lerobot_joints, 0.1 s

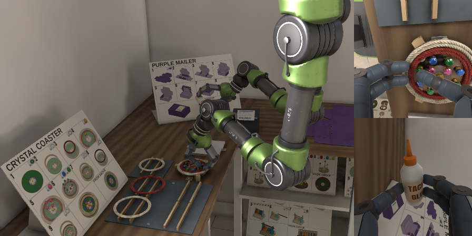R joints 37 2 108 31 -88 -57, 579 -382 932, 90 38 -21, 18 12 98, 26, tips 0 -22 145, 12 22 147, -12 22 146. L joints -36 1 108 -18 -79 -149, 439 -6 809, -10 0 -99, 99 -6 -10, 10, tips 0 14 128, 12 -14 131, -12 -13 130. Torso joints 598. Base. Camera -30 1235 1546, 38 -84 -38, -92 -39 -5
{"right_j1.pos": 37.4, "right_j2.pos": 2.3, "right_j3.pos": 107.7, "right_j4.pos": 31.2, "right_j5.pos": -87.5, "right_j6.pos": -56.6, "right_grip.pos": 21, "right_thumb_x.pos": 0.0, "right_thumb_y.pos": -21.6, "right_thumb_z.pos": 145.2, "right_index_x.pos": 11.5, "right_index_y.pos": 21.7, "right_index_z.pos": 146.8, "right_middle_x.pos": -11.5, "right_middle_y.pos": 21.8, "right_middle_z.pos": 146.2, "left_j1.pos": -35.6, "left_j2.pos": 1.1, "left_j3.pos": 107.6, "left_j4.pos": -17.6, "left_j5.pos": -79.2, "left_j6.pos": -149.0, "left_grip.pos": 8, "left_thumb_x.pos": 0.0, "left_thumb_y.pos": 13.9, "left_thumb_z.pos": 127.9, "left_index_x.pos": 11.5, "left_index_y.pos": -14.0, "left_index_z.pos": 130.9, "left_middle_x.pos": -11.5, "left_middle_y.pos": -13.1, "left_middle_z.pos": 130.2, "t1.pos": 598.1, "forward.pos": 0.0, "left.pos": 0.0, "turn_left.pos": 0.0}

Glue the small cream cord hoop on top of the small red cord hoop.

{"right_j1.pos": 36.0, "right_j2.pos": 0.9, "right_j3.pos": 109.1, "right_j4.pos": 30.0, "right_j5.pos": -86.1, "right_j6.pos": -57.4, "right_grip.pos": 9, "right_thumb_x.pos": 0.0, "right_thumb_y.pos": -14.0, "right_thumb_z.pos": 143.2, "right_index_x.pos": 11.5, "right_index_y.pos": 16.2, "right_index_z.pos": 144.8, "right_middle_x.pos": -11.5, "right_middle_y.pos": 14.5, "right_middle_z.pos": 144.3, "left_j1.pos": -35.7, "left_j2.pos": 1.1, "left_j3.pos": 107.8, "left_j4.pos": -17.5, "left_j5.pos": -79.7, "left_j6.pos": -149.1, "left_grip.pos": 10, "left_thumb_x.pos": 0.0, "left_thumb_y.pos": 15.4, "left_thumb_z.pos": 129.5, "left_index_x.pos": 11.5, "left_index_y.pos": -14.1, "left_index_z.pos": 130.8, "left_middle_x.pos": -11.5, "left_middle_y.pos": -13.4, "left_middle_z.pos": 130.3, "t1.pos": 597.8, "forward.pos": 0.0, "left.pos": 0.0, "turn_left.pos": 0.0}
